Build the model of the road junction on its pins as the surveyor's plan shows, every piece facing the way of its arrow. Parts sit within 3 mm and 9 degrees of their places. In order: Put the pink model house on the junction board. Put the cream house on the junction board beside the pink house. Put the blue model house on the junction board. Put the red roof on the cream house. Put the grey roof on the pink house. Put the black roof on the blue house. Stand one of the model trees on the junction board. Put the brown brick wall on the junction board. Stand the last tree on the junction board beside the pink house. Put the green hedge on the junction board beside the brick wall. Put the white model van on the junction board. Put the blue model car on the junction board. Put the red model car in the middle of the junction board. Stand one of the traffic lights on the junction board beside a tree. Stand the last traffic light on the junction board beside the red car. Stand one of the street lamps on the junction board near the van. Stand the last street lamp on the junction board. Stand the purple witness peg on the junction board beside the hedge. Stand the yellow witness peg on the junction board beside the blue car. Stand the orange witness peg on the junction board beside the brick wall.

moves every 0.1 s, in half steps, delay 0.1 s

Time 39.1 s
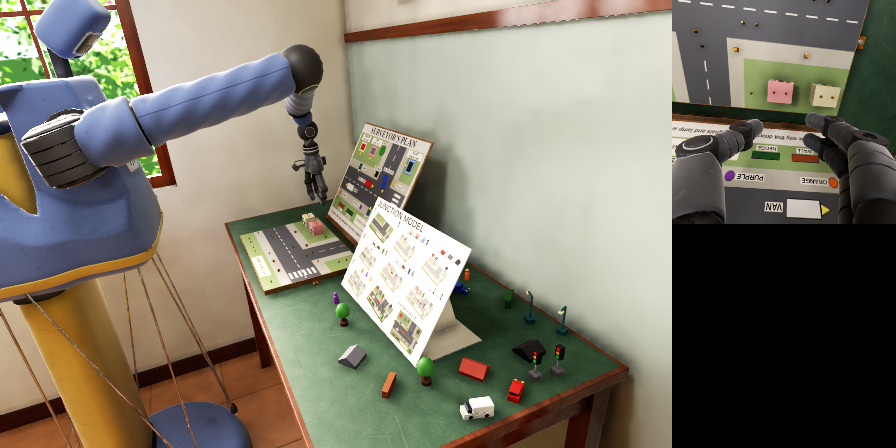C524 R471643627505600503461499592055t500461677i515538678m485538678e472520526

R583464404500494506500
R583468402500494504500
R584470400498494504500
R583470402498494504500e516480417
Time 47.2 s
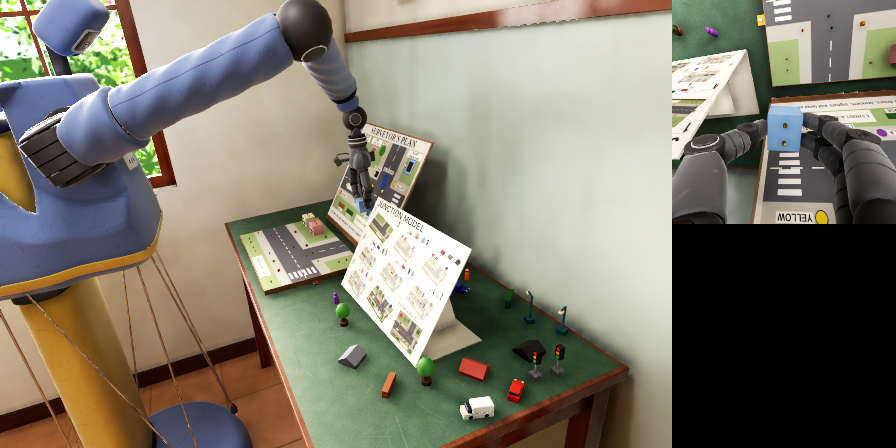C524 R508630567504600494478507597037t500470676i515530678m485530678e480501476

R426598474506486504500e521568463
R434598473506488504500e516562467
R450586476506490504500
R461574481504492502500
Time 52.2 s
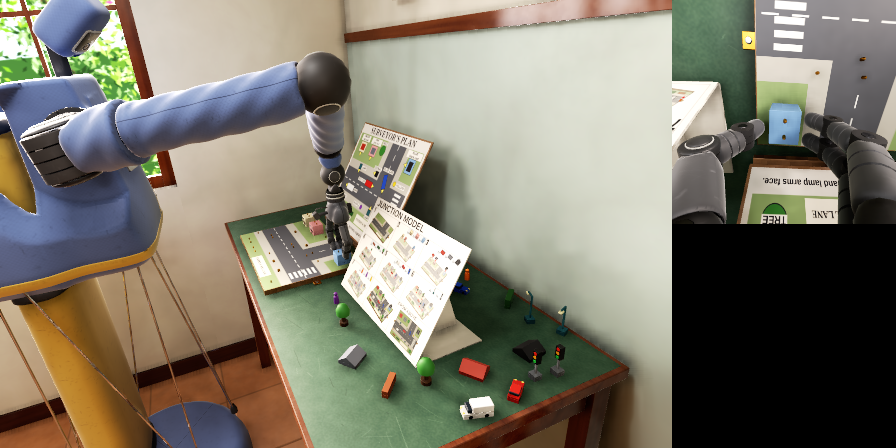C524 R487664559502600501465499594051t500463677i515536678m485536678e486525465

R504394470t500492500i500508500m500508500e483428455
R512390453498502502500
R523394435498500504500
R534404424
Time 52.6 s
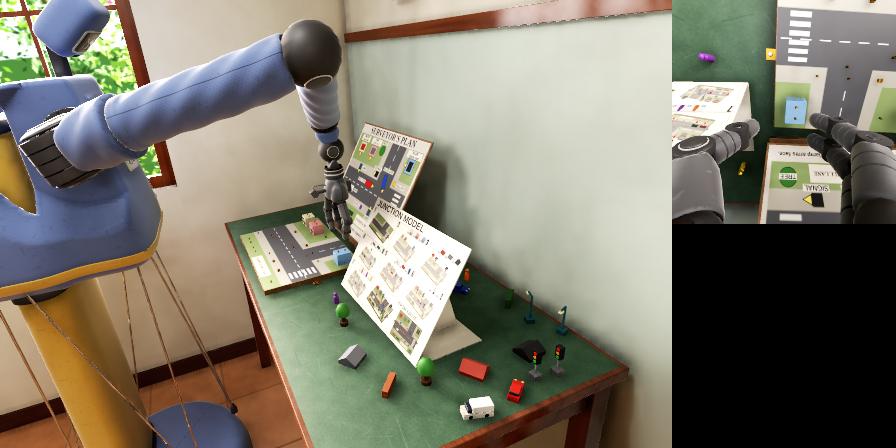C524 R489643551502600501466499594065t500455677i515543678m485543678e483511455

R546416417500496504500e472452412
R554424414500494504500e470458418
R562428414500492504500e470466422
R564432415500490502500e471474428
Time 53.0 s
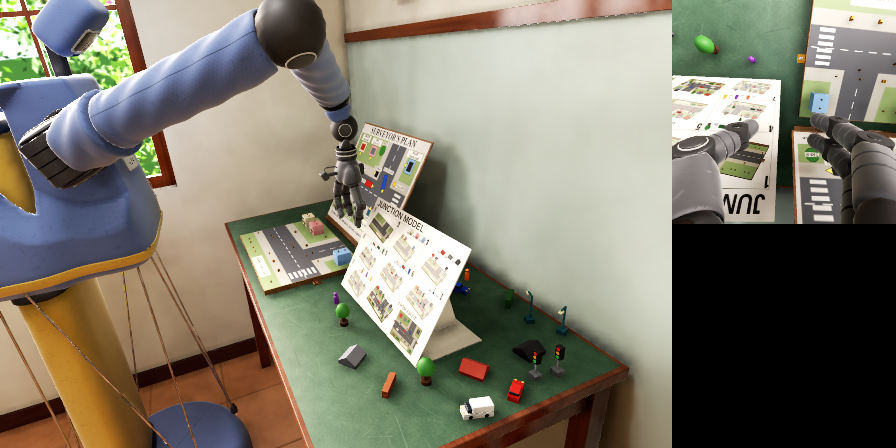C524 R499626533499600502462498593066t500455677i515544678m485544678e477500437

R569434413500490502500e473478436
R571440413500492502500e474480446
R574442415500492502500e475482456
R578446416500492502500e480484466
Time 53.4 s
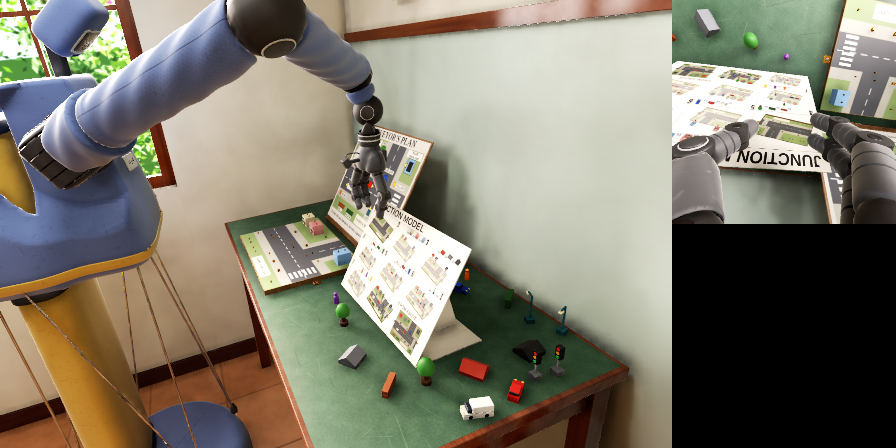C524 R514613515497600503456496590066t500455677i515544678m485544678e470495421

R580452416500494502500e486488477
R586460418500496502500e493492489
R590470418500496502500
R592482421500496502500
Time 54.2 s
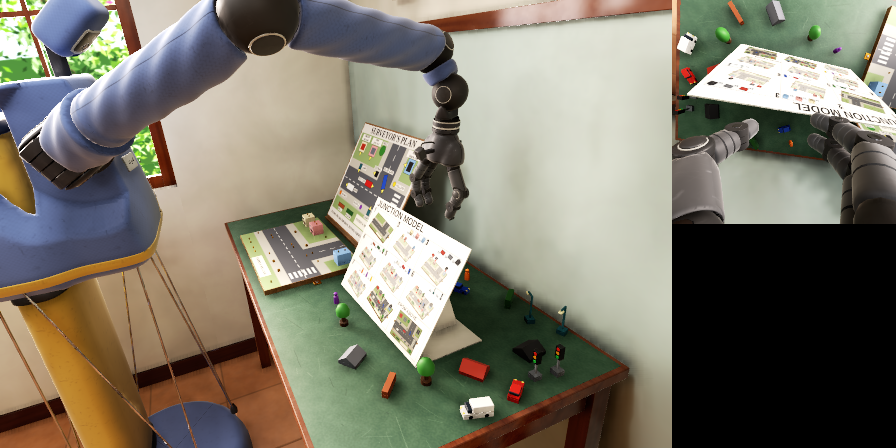C524 R555604477490599507449489585066t500455677i515544678m485544678e469494419

R588532418502496502500e534546551
R580540416502494502500e540554559
R572548415502492502500e541564565
R562552418502490500500e539572563
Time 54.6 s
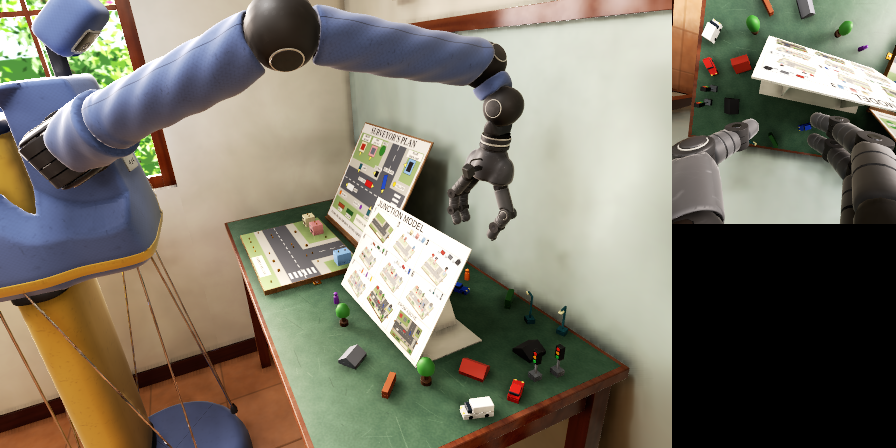C524 R571611462486599509447485583066t500455677i515544678m485544678e474500426

R547552429500490500500
R537550437498492500500
R526548444498492498500e534600555
R517548453498492498500e530608550
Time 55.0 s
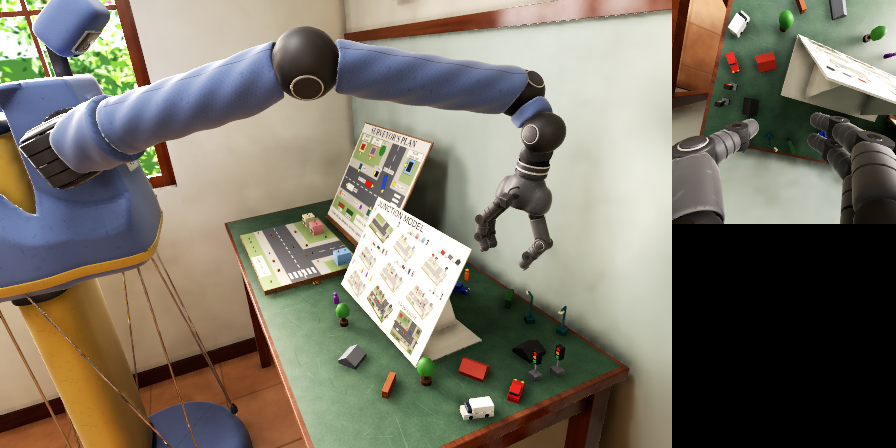C524 R581622446484598510442483579066t500455677i515544678m485544678e481514438

R509546459498492498500e527604546
R504532472498494498500e523604564
Re516578553
R492502503
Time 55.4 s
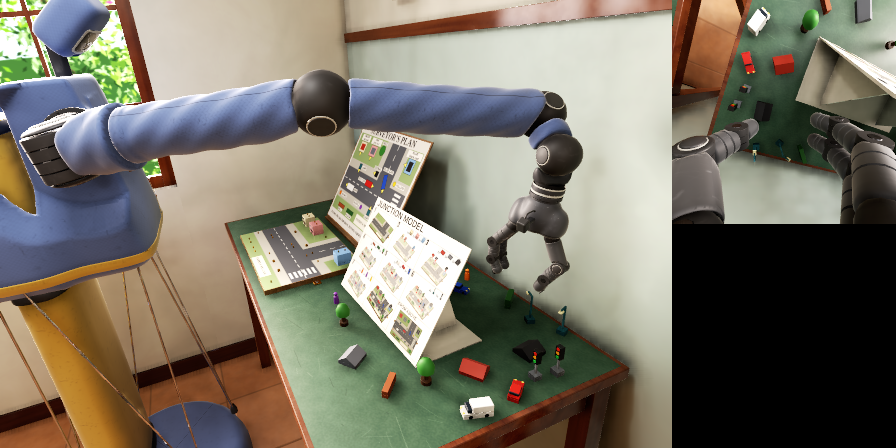C524 R585630438485598509438483576066t500455677i515544678m485544678e486532445

Re503520514
hold
hold
R488510495
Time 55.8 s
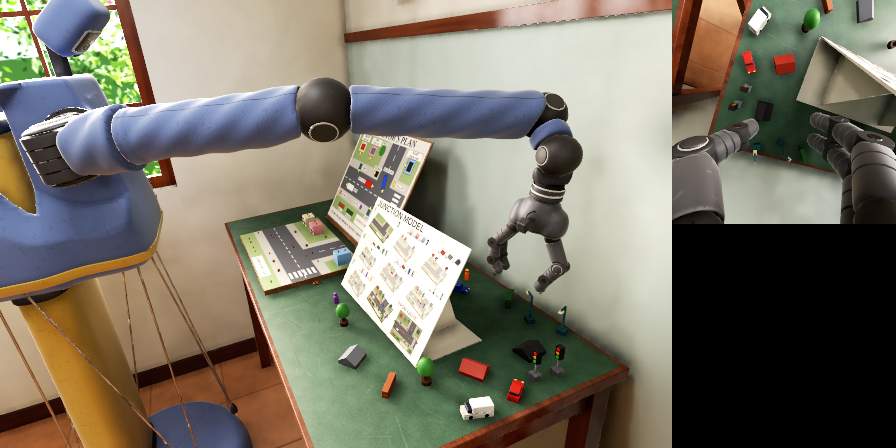C524 R585630438485598508438484577066t500455677i515544678m485544678e486535448

R489526485498498498500e497514486
R482548471496494496500e490504441
R473560462496490494500e483496404
R461562461499488492500e472492384
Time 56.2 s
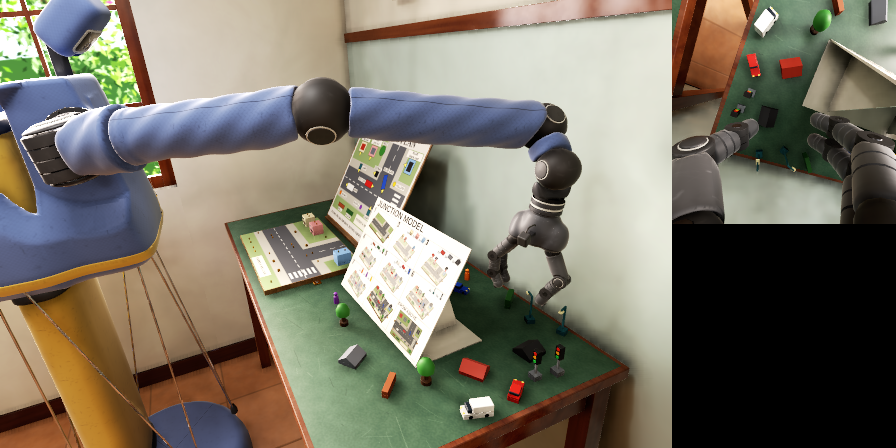C524 R584638434486599506435486575066t500455677i515544678m485544678e485535442

R454554471499488492500e468498385
R450550476497486490500e467512397
R441552484497486490500e462512397
R427562487499486490500
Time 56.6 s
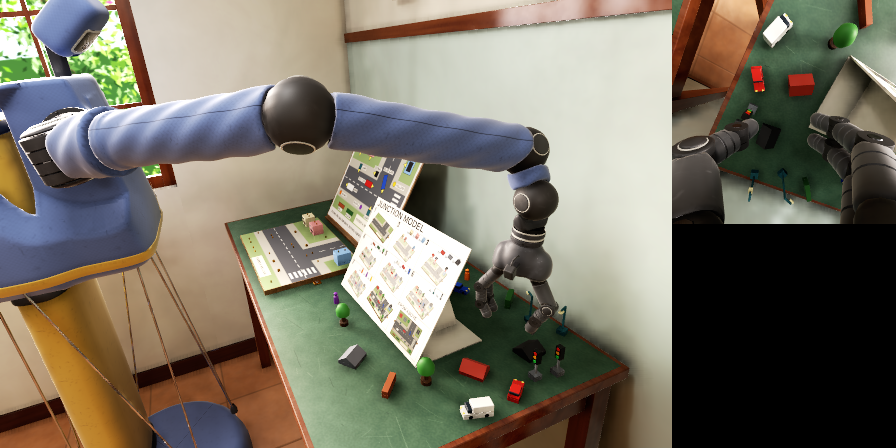C524 R575651427491600502427492568066t500455677i515544678m485544678e478532416

R422560492499486488500
R430554497499488490500e458532417
R442546502501490492500e468542439
R460536501500494496500
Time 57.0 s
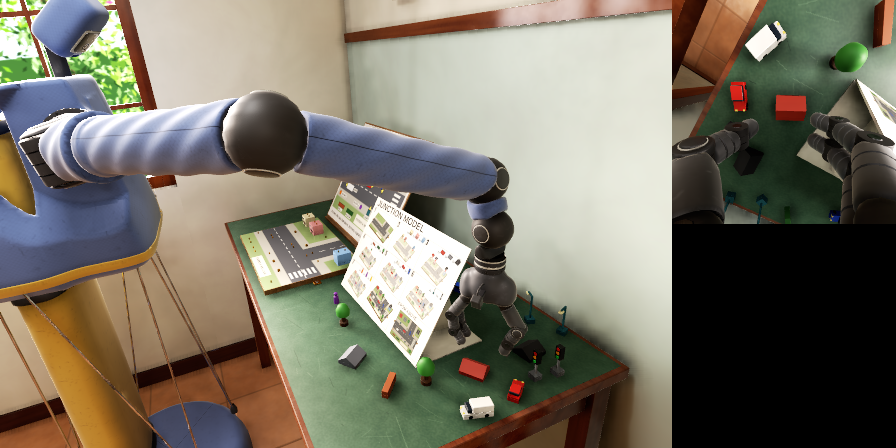C524 R561663426499600500421499561066t500455677i515544678m485544678e468534394

R476520502
R490506503500498498500
hold
hold
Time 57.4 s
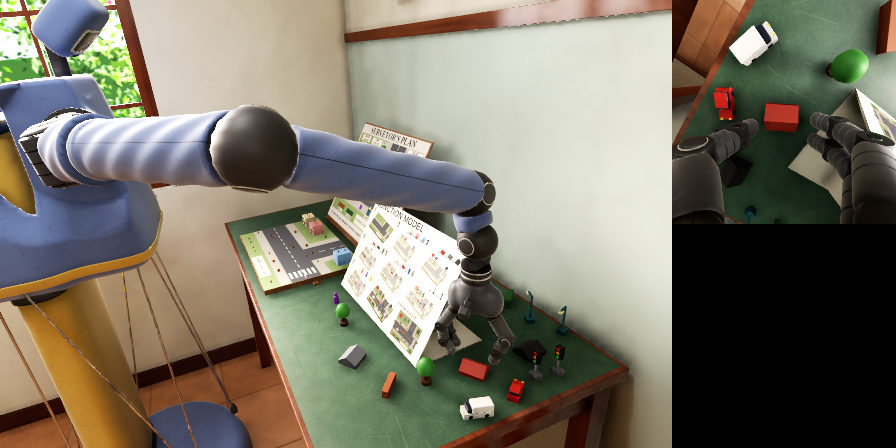C524 R557668426501600500419501559066t500455677i515544678m485544678e464538388

hold
R500504500502502502500
R502514500502504502500
R502530500
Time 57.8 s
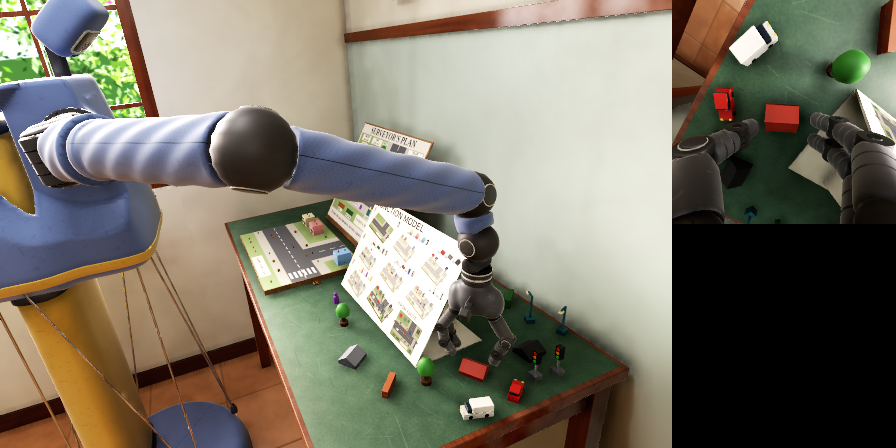C524 R557669426500600501420500560066t500455677i515544678m485544678e464538388

R500536500
R498534500
R496522500
R496508502
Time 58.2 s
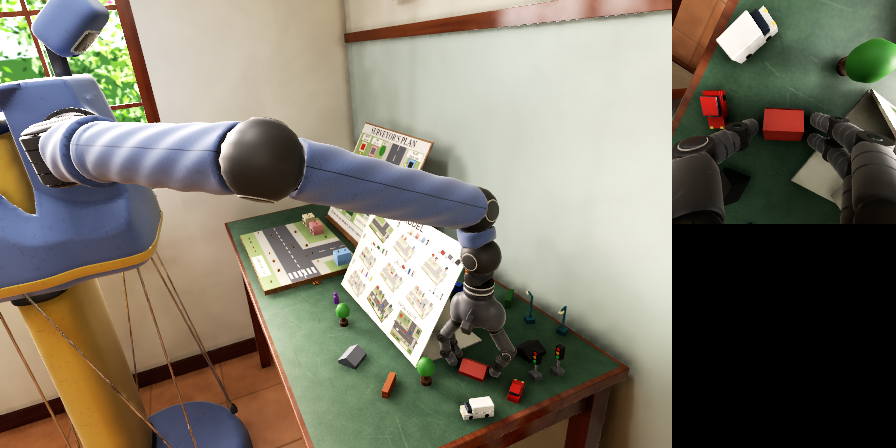C524 R558676426499600501420499560066t500455677i515544678m485544678e466542390

R496500502
hold
Rt500504500i500496500m500496500
Rt500511500i500489500m500489500
Rt500503500i500498500m500498500
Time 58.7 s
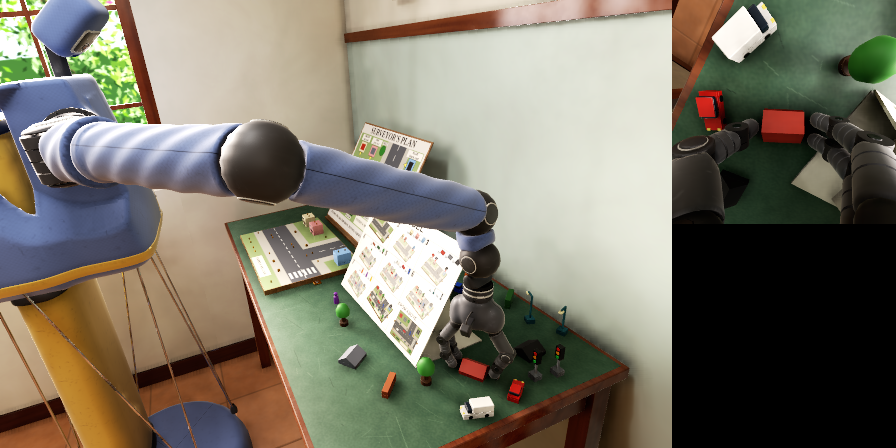C524 R558677426500600501420499560065t500456677i515543678m485543678e466543390

Rt500502500i500498500m500498500
Rt500502500i500499500m500499500
Rt500506499i500496499m500495499
Rt500503500i500497500m500497500
Ri500499500m500499500
Rt500505499i500497500m500497500
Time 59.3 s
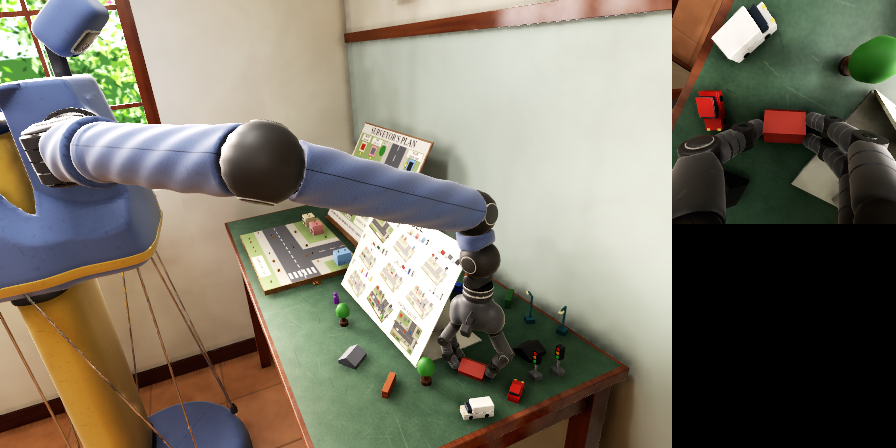C524 R558677426500600501420499560052t500463677i515537678m485537678e466543390

Rt500508498i500494499m500494499
Rt500508498
Rt500508498i500493498m500493498
Ri500493499
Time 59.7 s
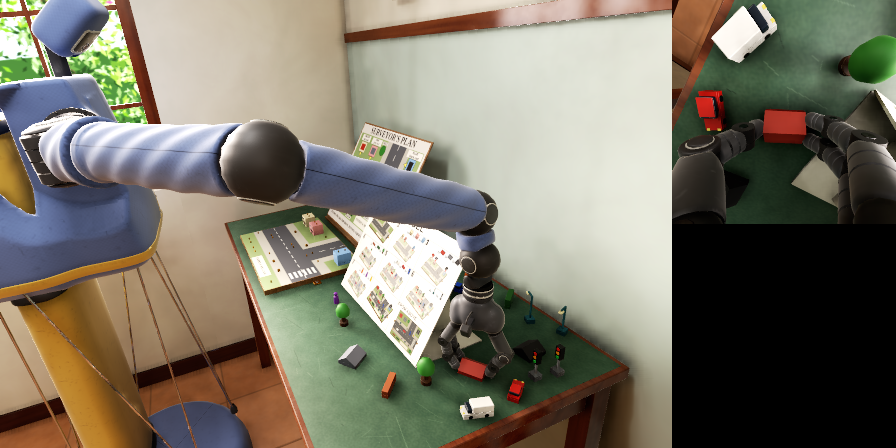C524 R558677426500600501420499560050t500464676i515536678m485537678e466543390

Rm500493499
hold
R498494500
R498480500
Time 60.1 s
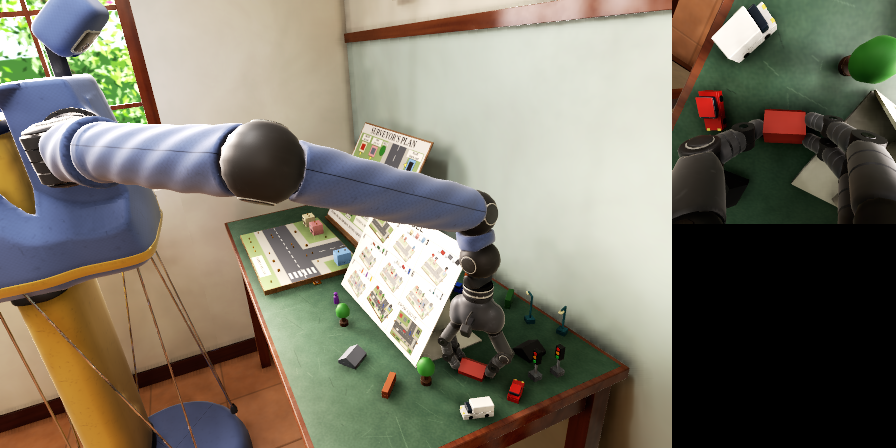C524 R558677426500600501420499560050t500464676i515536678m485536678e466543390

R504464500500500502500
R520440499502498504500
R542424499503494508500
R560418508505492510500
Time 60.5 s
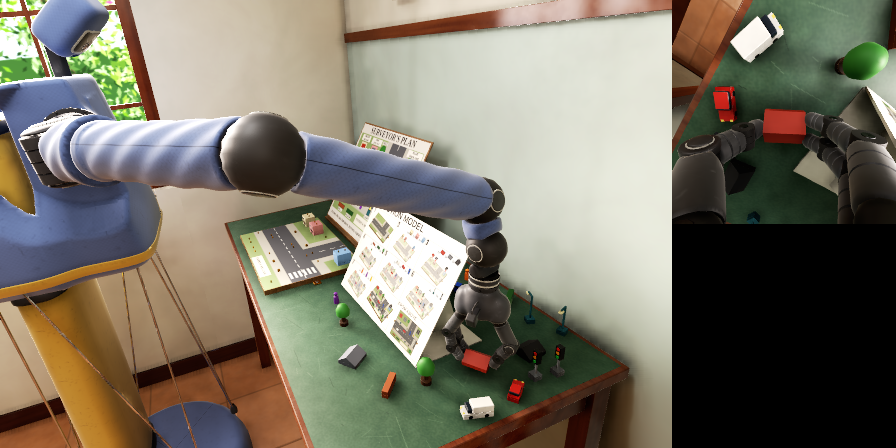C524 R561669425498600502420497559050t500464676i515536678m485536678e466541391

R566426523505494512500
R563436541503498512500e567498645
R554448552499502512500
R541450569497506510500
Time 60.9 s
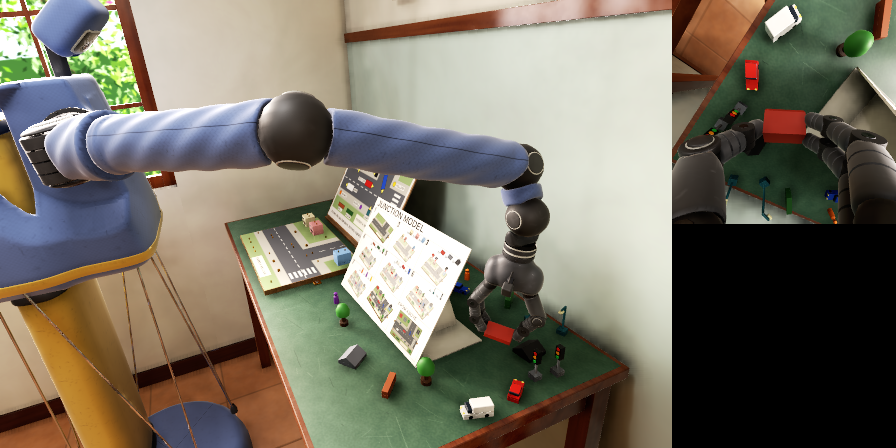C524 R574655430489599506419487557050t500464676i515536678m485536678e476537411

R523452592497510508500
R502450606496514506500e526492606
R482446615496516504500e511472565
R467442618496516504500e503458538
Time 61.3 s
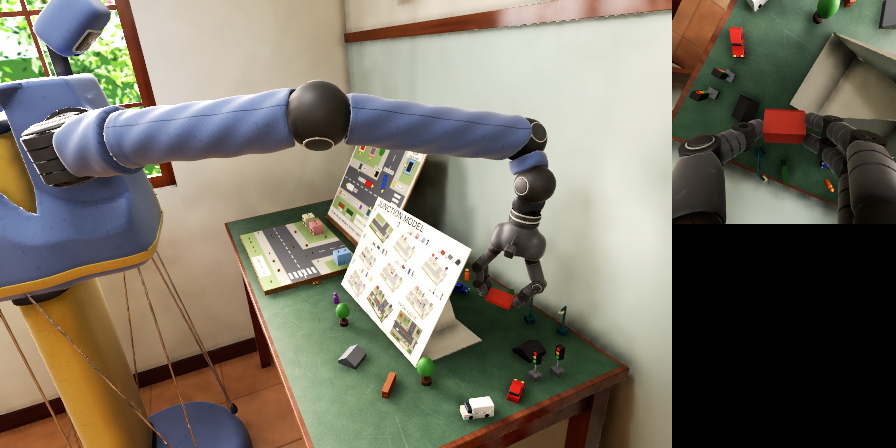C524 R579646449484599505424484563050t500464676i515536678m485536678e484535435

R455446617496516504500e500458528
R451448617498516504500e500456528
R449452615498516504500e496458526
R445450616498516502500e496462522
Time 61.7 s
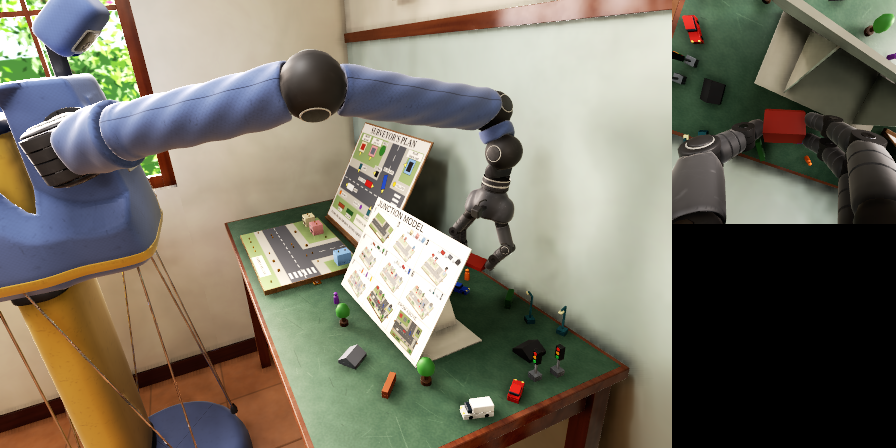C524 R571635474483598504432485572050t500464676i515536678m485536678e483523437

R441452616498514502500e494460524
R439454616498512502500e494460530
R437458616498512500500e499470534
R437462618500512500500e502484532
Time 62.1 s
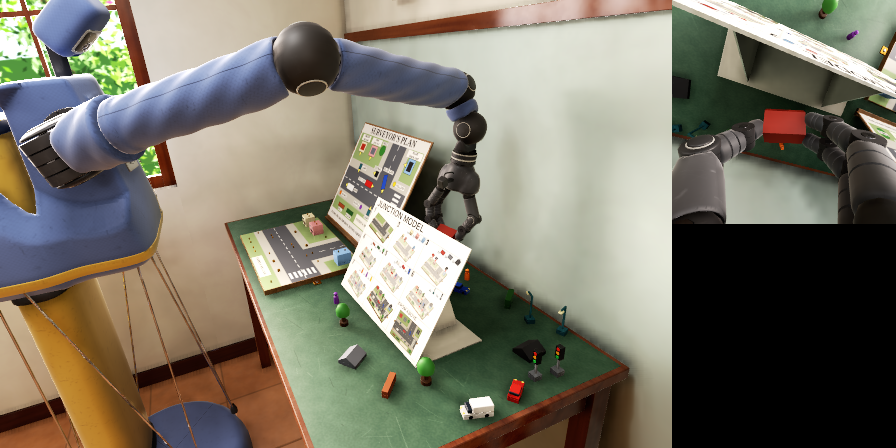C524 R560625498484599504440487579050t500464676i515536678m485536678e481512440

R439464618500512500500e501480542
R439470620500512500500e500472556
R439474622498512500500e502480560
R435480622498510500500e504494556
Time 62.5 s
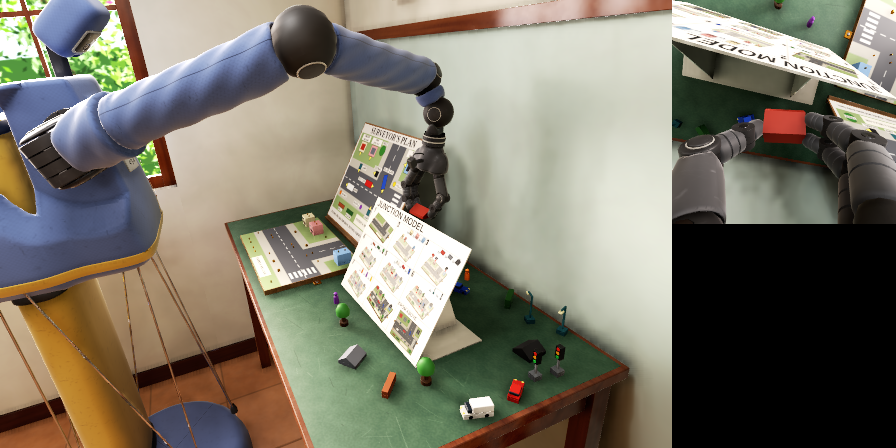C524 R547619523485599504447489584050t500464676i515536678m485536678e481505447

R433490617498508498500e506504555
R431498615500506498500e506508557
R427502615500506498500
R422508613498504498500
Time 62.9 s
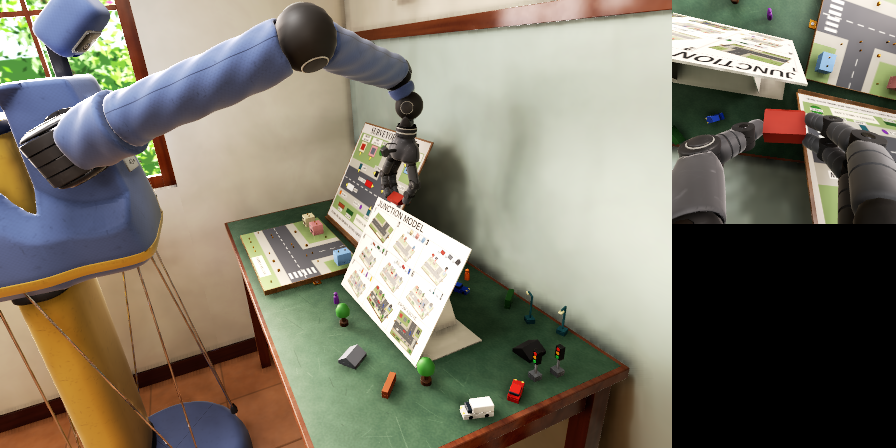C524 R534618548487599503452491587050t500464676i515536678m485536678e481504459

R418512610498502496500
R416516608500502496500e503514564
R414520604500502496500
R412522602500502496500
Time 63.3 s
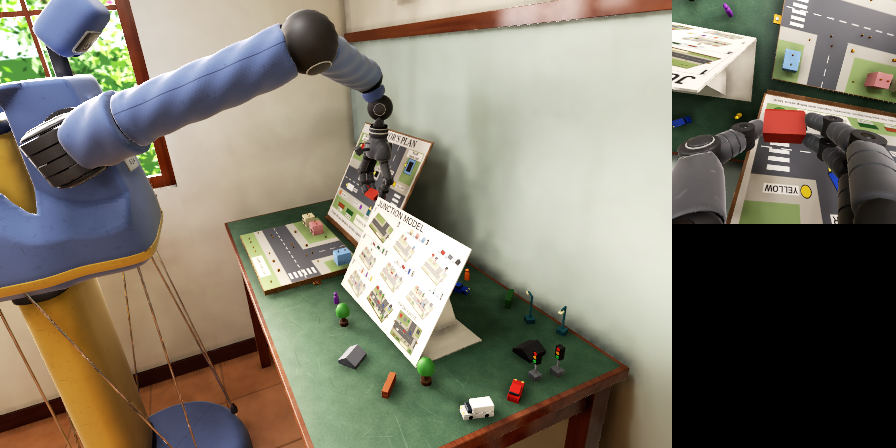C524 R518621571490599502454494588050t500464676i515536678m485536678e482506472

R412528602500504496500
R412528602500504498500e496526582
R412530600498502498500e492524586
R412532600500502496500e490528587
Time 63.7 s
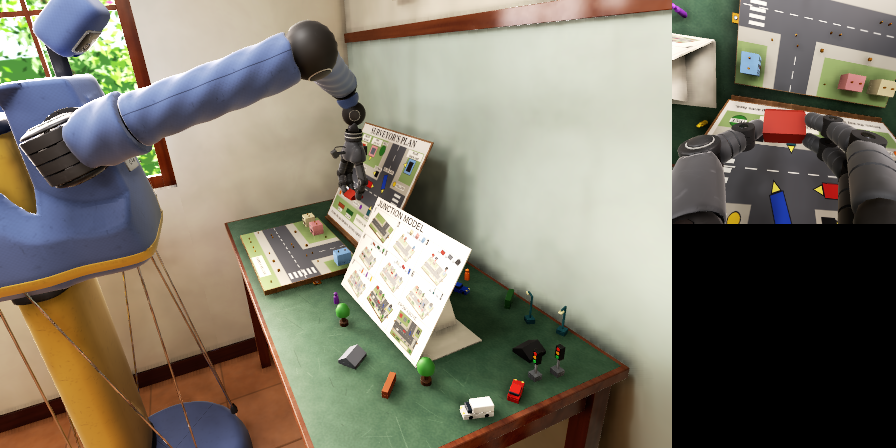C524 R498628595492600501456496590050t500464676i515536678m485536678e481510493

R413536598500504496500e488534587
R413538596500504496500e483536591
R413538596500504496500e479540595
R415542596500504496500e475542592
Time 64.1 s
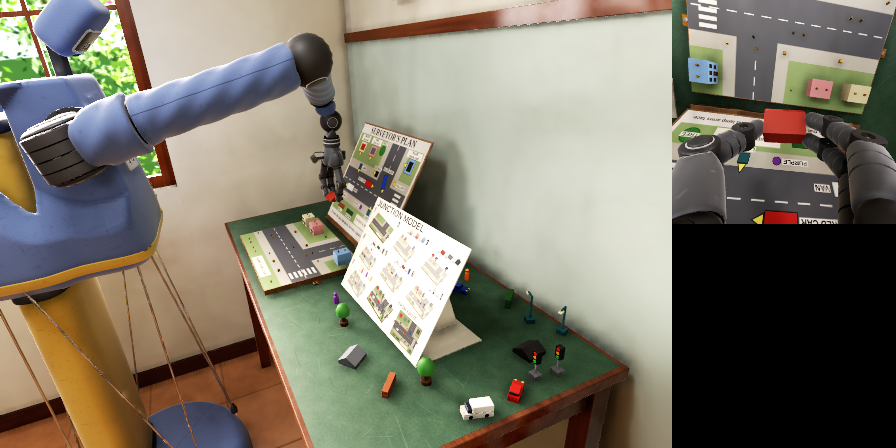C524 R482635612495600500458498591050t500464676i515536678m485536678e478515507

R415544596500506496500e469540596
R417548594500506496500e465544596
R421550592500504496500e461548593
R428554583502504496500e459550589
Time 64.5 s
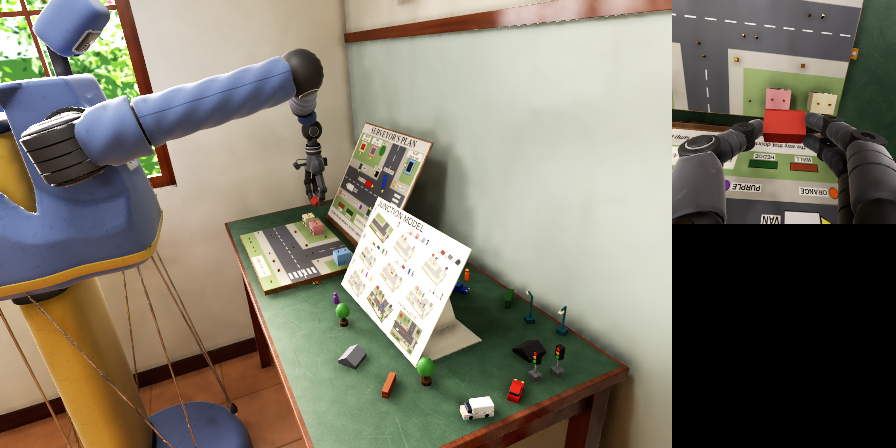C524 R465645632497600500462499592050t500464676i515536678m485536678e471523528

R441554568e462546575
R456546547502502498500
R472534530502502498500
R485518517
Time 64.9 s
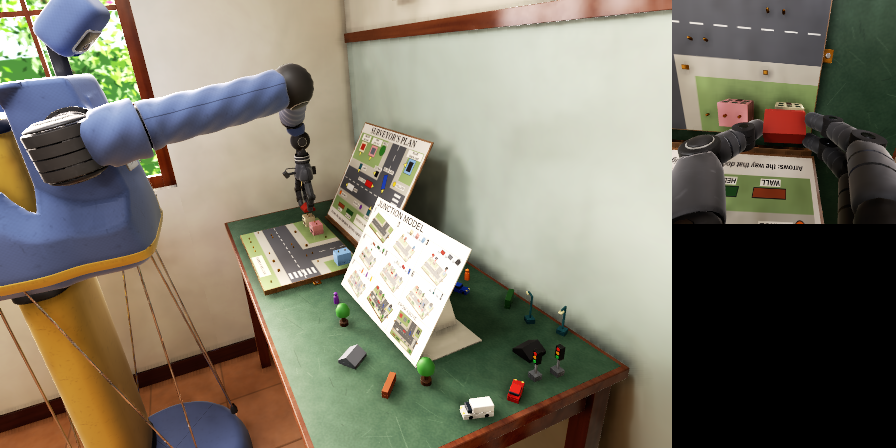C524 R454657646499600500463500593050t500464676i515536678m485536678e464532543

R494506506
hold
hold
hold
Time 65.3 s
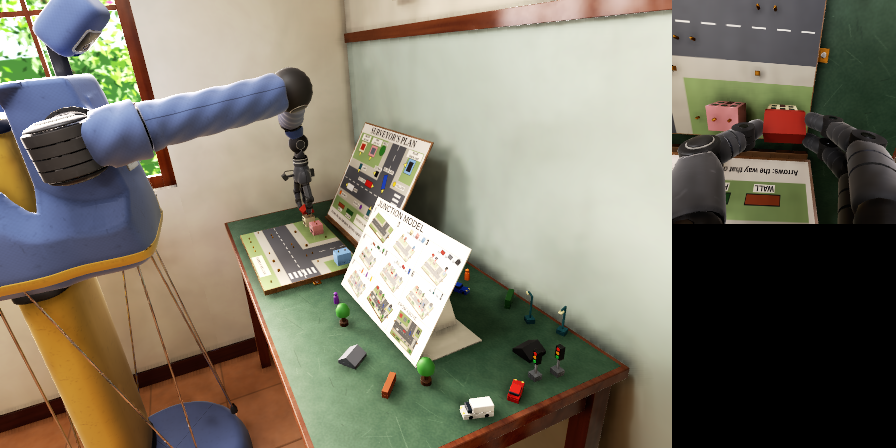C524 R453658647499600501464499593050t500464676i515536678m485536678e462534546

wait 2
R500498498
hold
R498498498
hold
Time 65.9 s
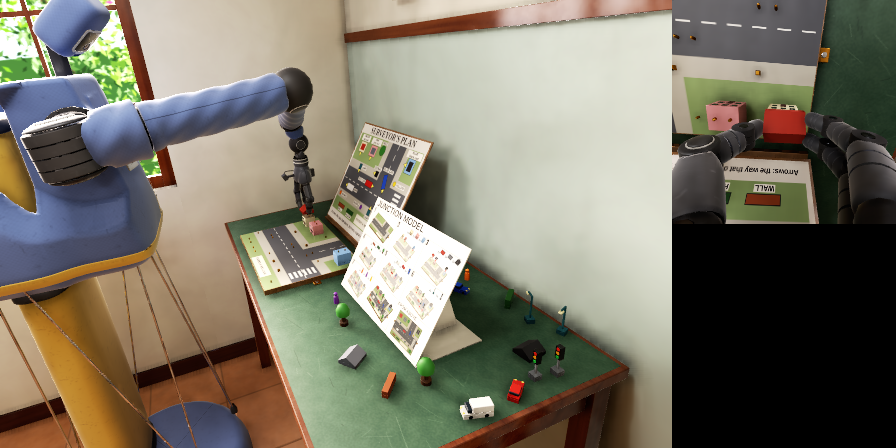C524 R453659647499600501464499593050t500464676i515536678m485536678e463534545

hold
R498498500
R498500500
hold
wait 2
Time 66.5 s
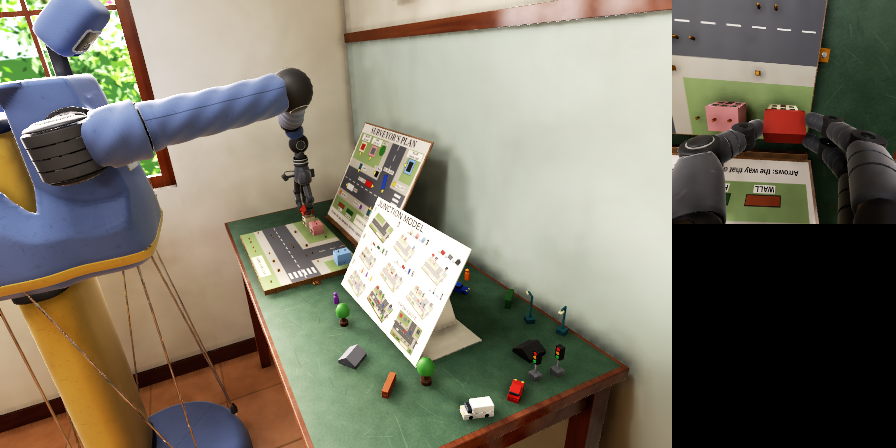C524 R453659647499600501464499593050t500464676i515536678m485536678e463534545

R502502498500502502500
R506506496500504504500
hold
R500502498
R498504500
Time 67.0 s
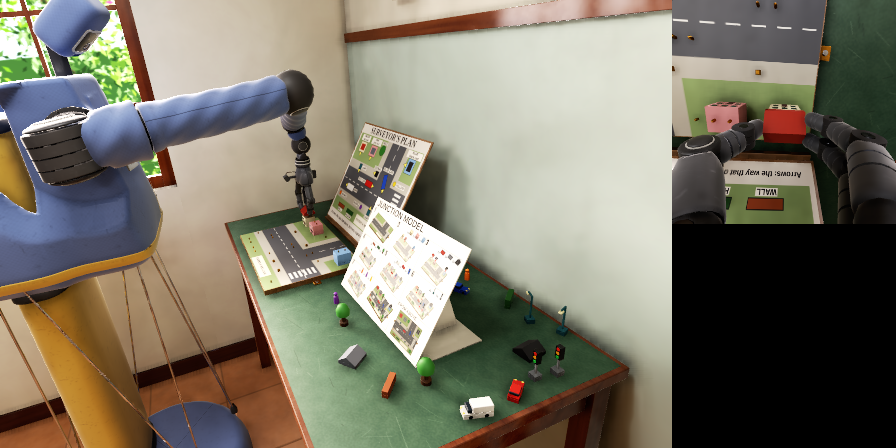C524 R454660647497600501465498594050t500464676i515536678m485536678e463536545

R498508500
R498508500
R498508500
R498508500
